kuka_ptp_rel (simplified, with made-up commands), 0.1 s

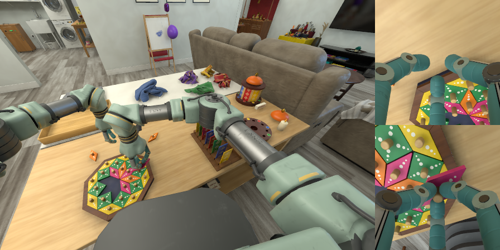R joints 86 -4 -92 85 -126 107 5, 438 119 95, -3 1 -100, -65 -76 1, 7, tips 0 -10 147, 10 6 147, -12 7 147. L joints 91 31 -102 66 -113 96 -69, 614 250 83, -1 0 -100, 26 -97 0, 21, tips 0 18 147, 16 -10 147, -16 -9 146. Torso joints 265. Base. Head -12 43. Camera 108 -15 585, 71 -15 -68, -21 -98 0

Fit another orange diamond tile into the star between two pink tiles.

R: PTP_REL {A1 -0.04, A2 -0.12, A3 0.06, A4 -0.09, A5 -0.09, A6 0.08, A7 -0.02}
R: GRIP(0.0)
L: PTP_REL {A1 -0.02, A2 -0.23, A3 -0.06, A4 -0.36, A5 -0.02, A6 0.02, A7 -0.06}
L: GRIP(21.0)
